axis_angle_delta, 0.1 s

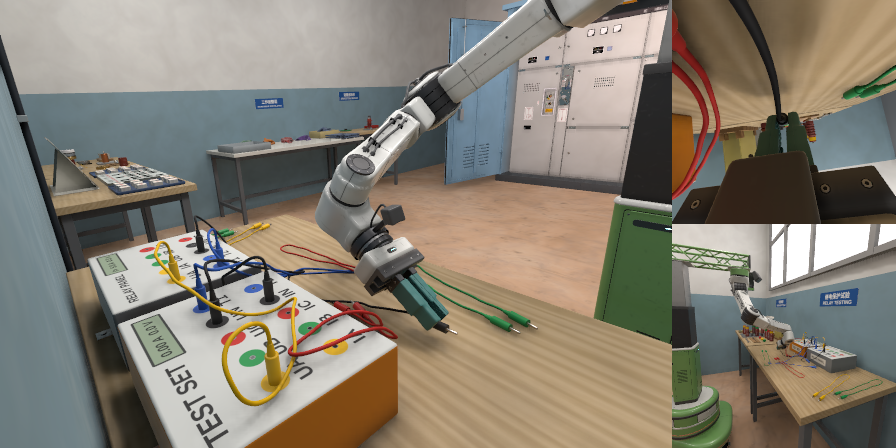R 647 -67 43, -12 81 -58, -99 -15 0, 11. Base. Camera 999 238 335, -52 -80 -31, -83 56 -6

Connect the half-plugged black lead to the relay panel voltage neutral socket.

position: 0.6 -3.7 4.6; rotation: -0.76 -0.13 0.64 7.8; gripper: 0.0
base: 0.0 0.0 0.0
